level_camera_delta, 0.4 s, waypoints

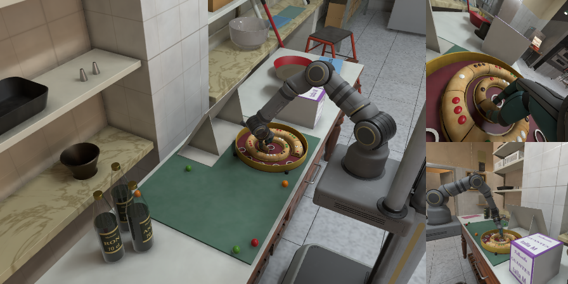R 224 1003 1284, -12 98 17, 82 0 57, 6, tips 12 26 104, 13 51 105, 6 37 53. Base. Camera 1045, 0 61 79, 100 0 0

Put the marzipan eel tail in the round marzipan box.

R499510501501504501494t502512496i502488496m500500500 B500500500
